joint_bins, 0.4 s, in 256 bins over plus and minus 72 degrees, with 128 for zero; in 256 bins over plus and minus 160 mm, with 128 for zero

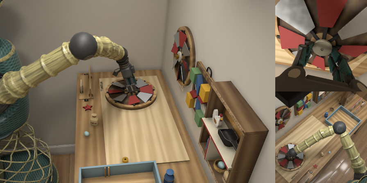R joints 129 21 43 102 -78 -55 -93, 803 -74 73, 31 -10 -95, 31 95 0, 57. Torso joints 493. Camera 303 -1478 1065, 29 77 -57, 94 -33 4

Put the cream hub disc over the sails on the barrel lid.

127 128 128 128 127 128 129 118 127
